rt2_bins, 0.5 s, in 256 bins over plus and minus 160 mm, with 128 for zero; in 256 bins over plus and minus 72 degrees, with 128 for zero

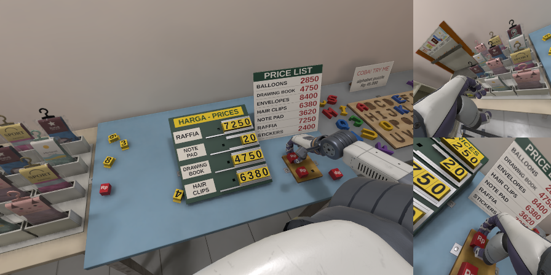R 344 -573 37, -1 0 -100, 96 -27 0, 29, tips 16 27 123, 23 70 125, 6 70 125, -10 40 63, -21 39 57. L 470 390 264, 0 1 -100, -97 -25 0, 37, tips 15 -20 124, 24 -73 125, 6 -73 125, -10 -41 66, -21 -39 59. Base. Head -31 49. Camera 117 -39 696, 56 -33 -76, -51 -86 0

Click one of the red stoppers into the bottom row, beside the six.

0 129 155 156 127 125 128 219 127 130 127 128 125 127 128 125 127 128 128 125 128 128 126 128 128 128 128 128 128 155 128 128 128 128 128 128 128 128 128 128 128 128 128 128 128 128 128 128 128 128
